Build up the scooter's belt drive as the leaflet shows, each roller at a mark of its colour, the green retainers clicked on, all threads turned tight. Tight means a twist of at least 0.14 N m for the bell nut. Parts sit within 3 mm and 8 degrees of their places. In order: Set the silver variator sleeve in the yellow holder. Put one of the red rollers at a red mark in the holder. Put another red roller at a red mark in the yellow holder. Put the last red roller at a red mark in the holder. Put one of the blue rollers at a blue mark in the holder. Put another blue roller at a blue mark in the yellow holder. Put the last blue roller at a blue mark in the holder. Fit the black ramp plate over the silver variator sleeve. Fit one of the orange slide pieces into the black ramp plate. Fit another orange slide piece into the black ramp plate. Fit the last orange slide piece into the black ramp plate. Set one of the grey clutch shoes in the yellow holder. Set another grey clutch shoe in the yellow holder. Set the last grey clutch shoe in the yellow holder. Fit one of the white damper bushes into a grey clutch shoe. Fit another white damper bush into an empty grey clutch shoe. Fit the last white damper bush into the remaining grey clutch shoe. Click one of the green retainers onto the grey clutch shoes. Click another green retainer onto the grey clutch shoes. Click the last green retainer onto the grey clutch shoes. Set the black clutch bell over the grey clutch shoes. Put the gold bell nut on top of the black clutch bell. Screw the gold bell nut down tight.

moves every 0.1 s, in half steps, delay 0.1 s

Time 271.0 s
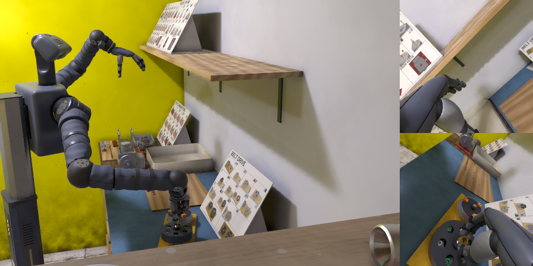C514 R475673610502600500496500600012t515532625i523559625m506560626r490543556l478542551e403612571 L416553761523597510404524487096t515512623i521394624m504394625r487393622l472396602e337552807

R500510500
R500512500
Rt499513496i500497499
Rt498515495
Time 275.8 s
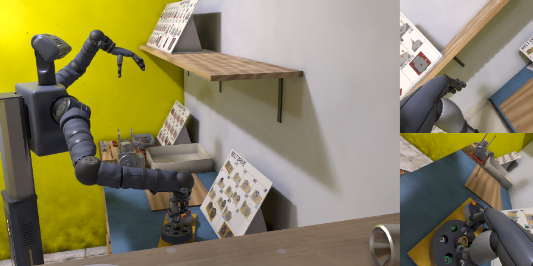C514 R475675610500600501468499595024t515528625i524567625m506567625r490540566l479539559e412610573 L415552760523597510404525487096t515512623i521394624m504394625r487393622l472396602e337552807

R502498500498418500500t500505500i500495500m500495500
R500496498500428500500t500501500i500495500m500495500
R498498500500492500500t500503499i500499500m500500499e510488500
R498500502500562500500t500509497i499498498m500498498r500501498l500501499
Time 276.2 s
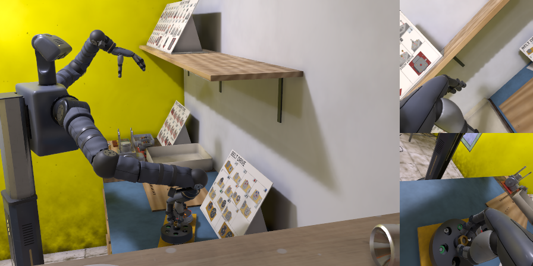C514 R475675611500600500434500576017t515530625i524562626m506562625r490540566l479539559e422606577 L416553761523597510404524487096t515512623i521394624m504394625r487393622l472396602e337552807

R496500500500596500500t501518494i499492497m500493497r500500497l501500497
R496500498500606500500t503525492i499489497m500490497l501500497
R496498500500610500500t504523492r500500497l501500497
R496498500500610500500r500500497e396526479
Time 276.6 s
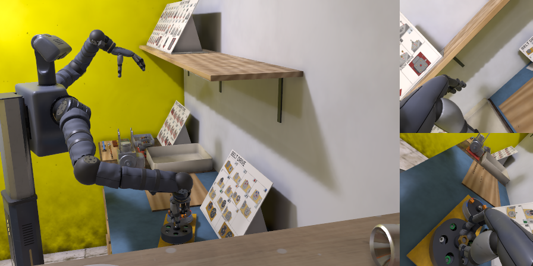C514 R475675610500600499504501600011t512533624i524559625m506560624r490540563l479539556e403611570 L416552760523597510404524487096t515512623i521394624m504394625r487393622l472396602e337552807

R496498500500608500500t506521493m499492497l500500498
R496498500500606498500t507518494i498493497m499493497r500500497l500500498e406540503
R496498502502602498500t507516495l500501498e408584537
R498498502502600498500t506513496i498494498m500495498r500501497l500501498e423598557
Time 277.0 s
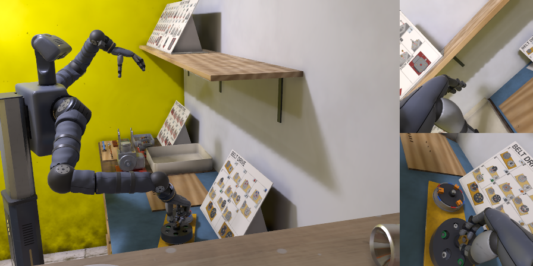C514 R475675610500600500573500568011t512534624i524560625m506560624r490540559l479540554e383621571 L416553760523597510404524487096t515512623i521394624m504394625r487393622l472396602e337552807

R498500502500604500500t505512497l500501498e445588563
R498500502498608500500r500501498l500501498
R498500502498608500500t504512496i499492497r500501499
R500498500500610500500l500501499e509588602
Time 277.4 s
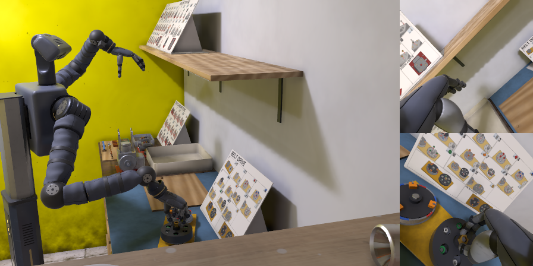C514 R475675610499600500600501497012t514534624i523561625m506560624r490541557l478541551e376639586 L416553761523597510404524487096t515512623i521394624m504394625r487393622l472396602e337552807

R500498500500610498500t502506498i499496499m500497499
R500498500498610498500t499500500i499500500m500501500r500499500l500499501
R500498500498562500500t499499500i500502500m500502500l500499501
R500498500500476500500t500498500i500503500m500503500
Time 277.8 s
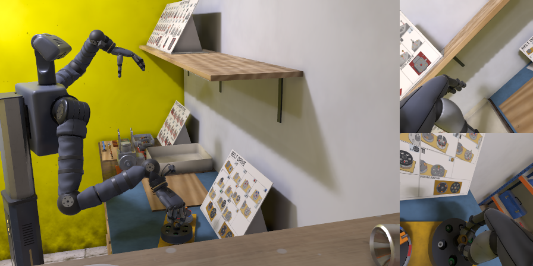C514 R475675611500600500576500435015t513532624i523562625m506561624r490540557l478541552e382653606 L416553761523597510404524487096t515512623i521394624m504394625r487393622l472396602e337552807

R498500498500414500500t501497500i500504500m500504500e459450412
R498498496500394500500t501497500i500503500m500504500
R500498498500392500500
R500498502502392500500m500501500
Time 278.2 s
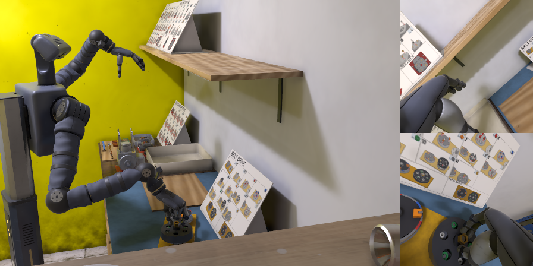C514 R475675610499600499600501501022t514529624i523566625m506566624r490540557l478541552e376639585 L415552760523597510404525487096t515512623i521394624m504394625r487393622l472396602e337552807

R500498502502394500500m500499500e521408418
R502498500502400498500t500498500m500500501r500500502l501499503
R502498498502402498500t501498500r500501505l501499504e554444463
R502498498502400500500
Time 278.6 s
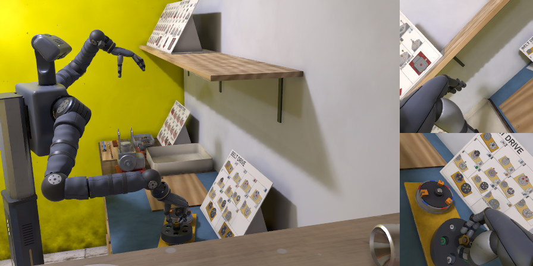C514 R475675610500600499571501570024t514527624i523566625m506566625r490540559l478540554e384622572 L416553761523597510404524487096t515512623i521394624m504394625r487393622l472396602e337552807

R502498500502396500500r500499503l500499504
R502498502502394500500m500501500r500499503l501499502
R500498502502392500500r500499503l500500502
R500498500500392500500l501500502
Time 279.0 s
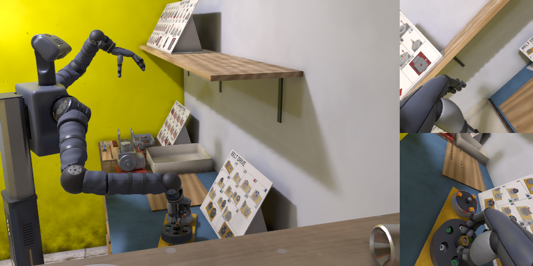C514 R475675611500600500499500600025t515527624i523566625m506567625r490540564l479539558e403615572 L416553761523597510404524487096t515512623i521394624m504394625r487393622l472396602e337552807

R500500500500392500500t500504500i500496500m500495500r500501502l500500502
R500500500500392500500
R502498498500420500500t500504500m500495500
R500498500500502500500t500501500i500501500m500499500
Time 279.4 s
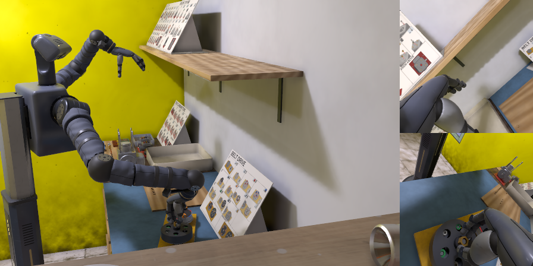C514 R475675610500600500432500574018t515529624i523562625m506562625r490540566l479539560e422609578 L416553761523597510404524487096t515512623i521394624m504394625r487393622l472396602e337552807

R498502502500574500500t500507498i500499499m500498498r500500499l500500499
R494502500500604500500t501515495i499495498m500494497r500500497l501500497
R496498498500610500500t502522492i499491497m500491496
R498498500500610500500t503520493r500500497l501501497
